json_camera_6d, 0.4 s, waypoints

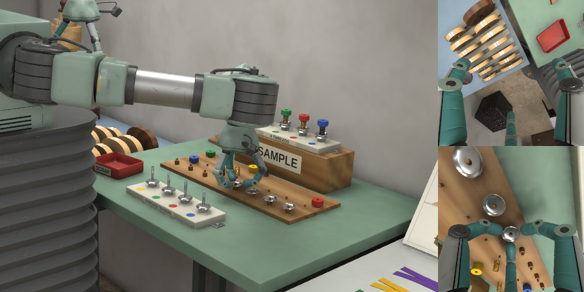R 39 90 1518, -4 95 30, -97 -11 22, 34, tips 0 -24 132, 22 13 132, -22 13 133. L -356 -236 1709, -4 95 30, 67 25 -70, 142, tips 0 82 147, 71 -41 147, -71 -41 147. Base. Camera 559, 4 -95 -30
{"right": {"position": [0.039, 0.090, 1.518], "rotation": [-0.239, 0.284, -0.929, -0.970, -0.112, 0.215], "gripper": 0.034, "thumb": [0.000, -0.024, 0.132], "index": [0.022, 0.013, 0.132], "middle": [-0.022, 0.013, 0.133]}, "left": {"position": [-0.356, -0.236, 1.709], "rotation": [0.745, -0.168, 0.646, 0.666, 0.249, -0.703], "gripper": 0.142, "thumb": [0.000, 0.082, 0.147], "index": [0.071, -0.041, 0.147], "middle": [-0.071, -0.041, 0.147]}, "base": [0.000, 0.000, 0.000]}

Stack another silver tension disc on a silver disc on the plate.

{"right": {"position": [0.039, 0.090, 1.518], "rotation": [-0.240, 0.284, -0.928, -0.970, -0.112, 0.216], "gripper": 0.022, "thumb": [0.000, -0.020, 0.132], "index": [0.016, 0.009, 0.132], "middle": [-0.016, 0.009, 0.133]}, "left": {"position": [-0.356, -0.236, 1.709], "rotation": [0.745, -0.169, 0.646, 0.666, 0.249, -0.703], "gripper": 0.142, "thumb": [0.000, 0.082, 0.147], "index": [0.071, -0.041, 0.147], "middle": [-0.071, -0.041, 0.147]}, "base": [0.000, 0.000, 0.000]}
